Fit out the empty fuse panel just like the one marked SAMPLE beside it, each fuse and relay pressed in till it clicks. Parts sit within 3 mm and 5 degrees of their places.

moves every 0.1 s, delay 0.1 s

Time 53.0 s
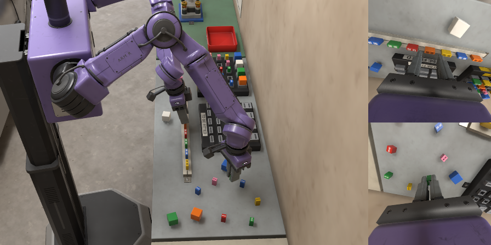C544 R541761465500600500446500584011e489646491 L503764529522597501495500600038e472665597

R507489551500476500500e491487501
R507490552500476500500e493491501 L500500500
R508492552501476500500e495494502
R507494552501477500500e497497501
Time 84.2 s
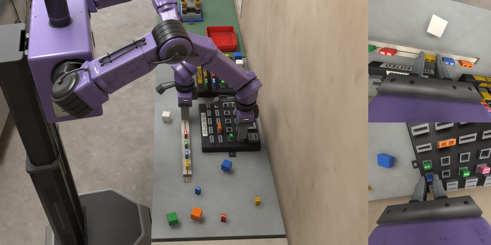C544 R550760508500600500492500600021e493647479 L502773541500600500495500600028e472674606

R468470456500477501509
R462486448500476501500
R459498444500475501500 L500499500
R457508443500475501500 L500491500
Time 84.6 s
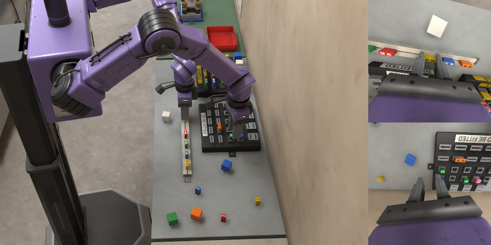C544 R542751496500600500471500596030e488637470 L502773541500600500495500600028e472674606

R457514443500475501500 L502479500
R458519444500475501500 L510464500
R459523445500476500500 L522455500
R461527447500476500500 L540459499
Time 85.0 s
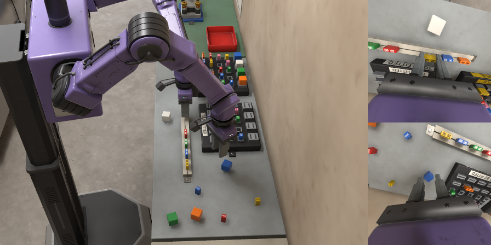C544 R527755475500600500442500582030e483632452 L503766541500600500495500600028e471669607

R463530451499477500500 L555470499
R471530461499481500500 L564487499
R479527472499486501500 L564501499
R488518484500492501500 L551512500
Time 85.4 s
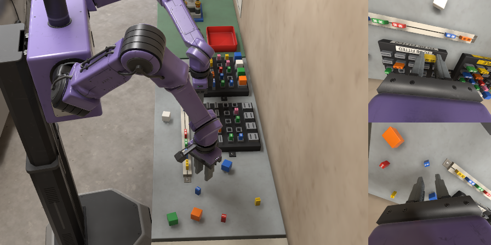C544 R516764460500600500424500565030e483635445 L520757541499600500495500600028e473670600

L535518500
L519516501
hold
hold
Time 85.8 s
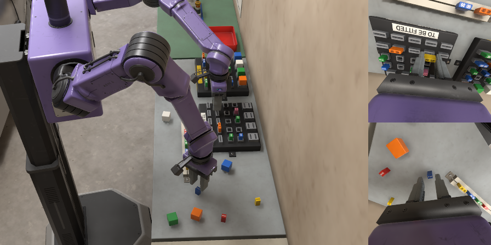C544 R514768457499600500421499561030e483636443 L531761541499600500495500600028e474675595

hold
hold
L500502499
L500504499
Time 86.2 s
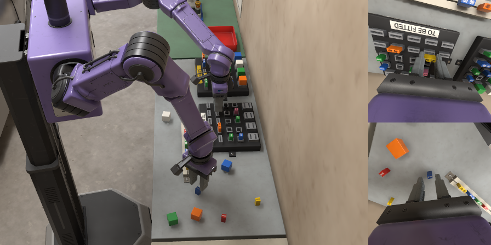C544 R514768457499600500421499562030e483636444 L532762541500600500495500600028e475676594

L500508499
L500512499
L500514500
L500516500
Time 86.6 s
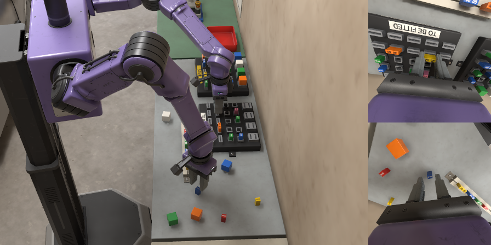C544 R514768457500600500421500562030e483636444 L532764541500600500495500600028e475678593

L500520500
L500522500
L500522500
L500520500
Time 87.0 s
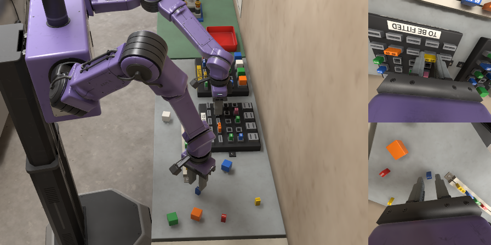C544 R513767457500600500421500562030e484636444 L532766541501600500495500600028e475679593

L500509500
L500501500
L500499500
hold
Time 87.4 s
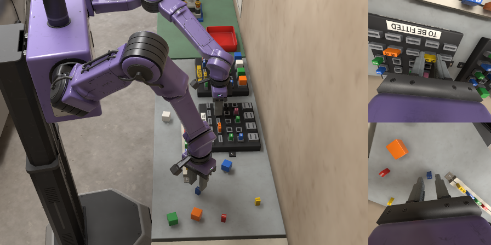C544 R514768457499600500421500562030e483636444 L532766541500600500495500600028e475679593

hold
hold
hold
hold
R500510500500498500500 L500500500500500500510
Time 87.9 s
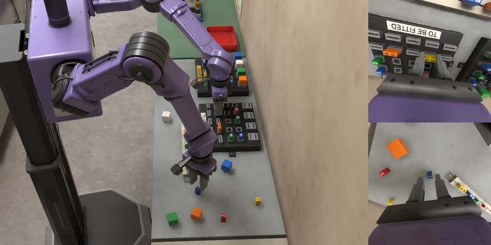C544 R514768457499600500421499562030e483636443 L532766541500600500495500600028e475679593

R500519500500497499500 L500500500500500500507
R499523500
R500520500500498500500 L500500500
R500513501 L500491500
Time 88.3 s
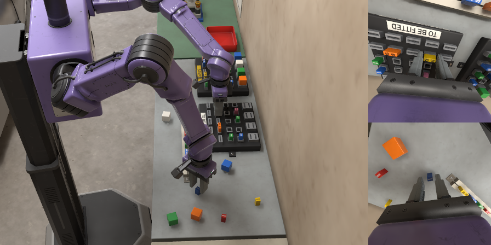C544 R514772457500600500420500560030e486639445 L532766541500600500495500600035e475679593

R500508500500499500470 L498480501
L493465503
L486456506
L471461513
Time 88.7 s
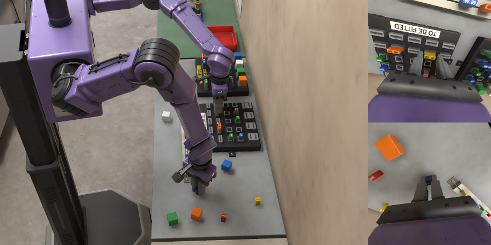C544 R514776457500600500419500559013e489642446 L532761541500600500495500600035e475675595

L457475518500500500504
L446496523
R500499501500501500500 L443514524
R500490502500503500500 L446528523
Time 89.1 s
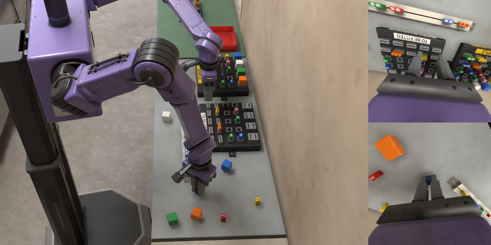C544 R514776457500600500419500559013e489642446 L518752547501600500495500600039e469665610

R502479505500505500500 L452536519
R508467516500511500500e484479503 L464536514
R514461529500516500500e484477511 L475531509e499509507
R520463544500521500500e490481523 L487520505
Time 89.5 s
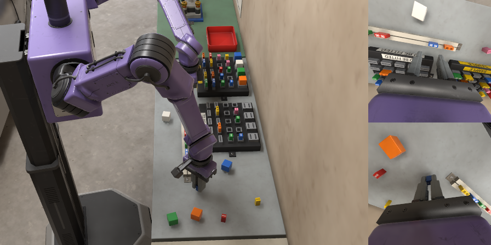C544 R515769460500600500424500565013e484636447 L504762553501600500495500600039e466668617

R525468554500523500500e497487533 L494511503
R528477561500524500500e503495540
R529483564500524500500e507501543
R529490566500525500500
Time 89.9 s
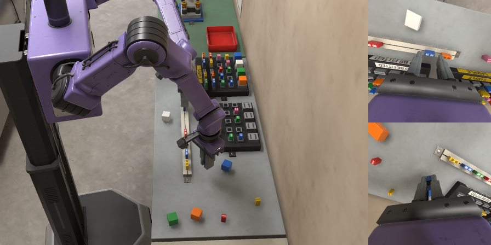C544 R523759477500600499443501582013e484633459 L501766553500600500495500600039e466668617

R529494566501525500500
R529499567501525500500
R529502566501524500500
R529507565501523500500
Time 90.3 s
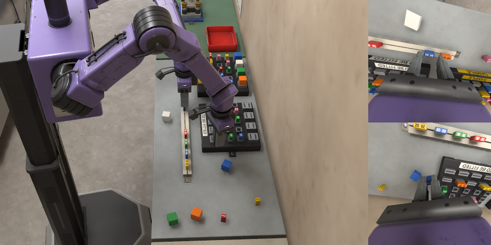C544 R533757498499600499468500595013e488637475 L501766554500600500495500600039e466668617

R527511561501522499500
R521516548501518499500
R514519534500513499500
R508515518
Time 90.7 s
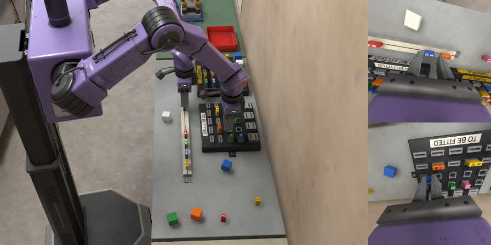C544 R541761517499600500491500600013e491647487 L501766554500600500495500600039e466668617

hold
R502503501
hold
hold
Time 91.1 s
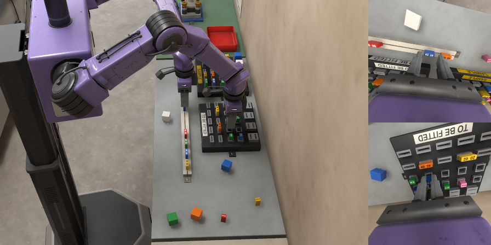C544 R542764520500600500495500600013e491649489 L501766554500600500495500600039e466668617

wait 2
R500501499
R499503499
R499506499
R499509499
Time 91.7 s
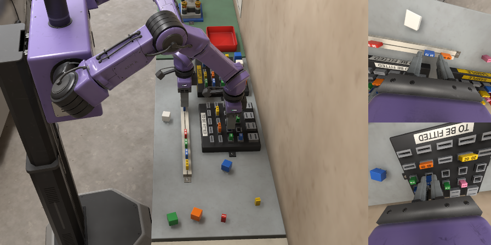C544 R542764519500600500495500600013e492650489 L501766554500600500495500600039e466668617

R500514500
R499517499
R499516499
R500513499
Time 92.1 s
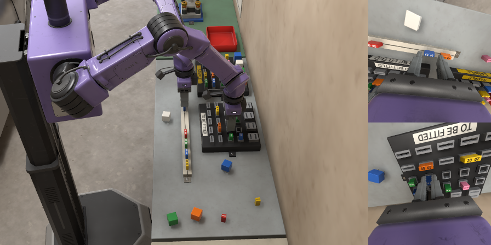C544 R542767520501600500495500600013e492652490 L501766554500600500495500600039e466668617

R500504499
R499499499
R499498499
hold
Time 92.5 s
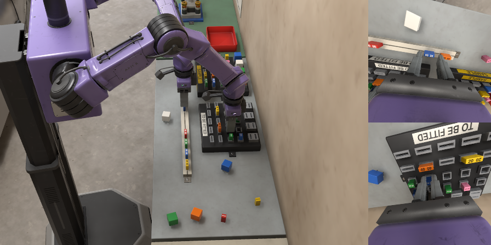C544 R542767520500600500495500600013e492652490 L501766554500600500495500600039e466668617

hold
hold
R499499500500501500510 L499508499
R499500500500501500508 L499516499
